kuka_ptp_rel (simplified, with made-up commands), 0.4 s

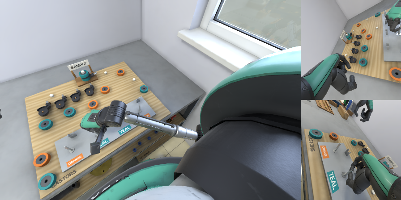R joints 7 20 -41 123 13 -69 7, 366 21 57, 6 6 -100, 75 65 9, 0, tips 18 36 106, 20 54 107, 6 45 63, -10 42 56, -22 42 51. L joints 51 65 -48 94 93 -61 -33, 518 288 155, -1 -1 -100, -64 77 0, 12, tips 17 -28 107, 17 -66 108, 7 -44 74, -10 -40 66, -22 -39 59. Torso joints 290. Base. Camera 95 -44 555, 45 -37 -81, -58 -82 5

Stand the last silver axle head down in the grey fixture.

R: PTP_REL {A1 0.11, A2 -0.08, A3 -0.01, A4 0.27, A5 0.00, A6 -0.39, A7 0.07}
R: SET_thumb({thumb_x -0.3, thumb_y -4.7, thumb_z 2.2})
R: SET_index({index_x -0.5, index_y 4.8, index_z 2.1})
